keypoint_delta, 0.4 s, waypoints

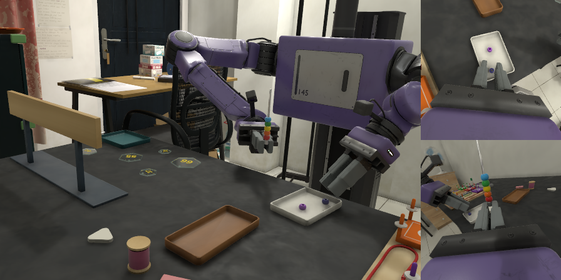R 129 235 751, 5 0 -100, -100 0 -5, 9. L 245 273 636, -67 73 -16, -24 0 97, 19. Camera 320, 1 29 96, 100 -4 0

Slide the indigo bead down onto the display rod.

R500500500492499500509499501 L491518504
